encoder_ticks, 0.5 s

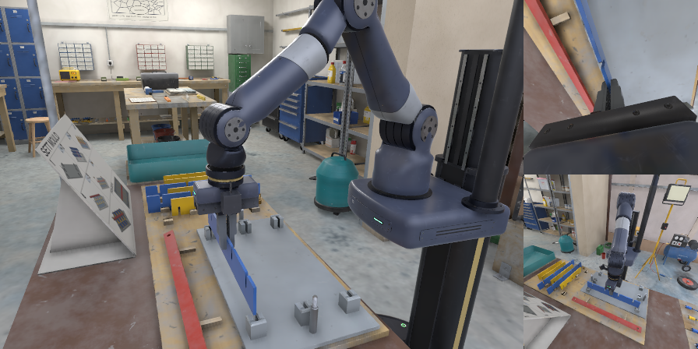R joints -18 49 73 -1 57 -76, 561 160 95, 0 -1 -100, -100 -7 0, 4. Torso joints 531. Base. Camera 664 751 434, -26 -91 -32, -96 28 1
1845,2611,2881,2042,2698,1184,4,531,0,0,2048

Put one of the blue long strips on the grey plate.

1853,2618,2890,2066,2680,1162,0,531,0,0,2048
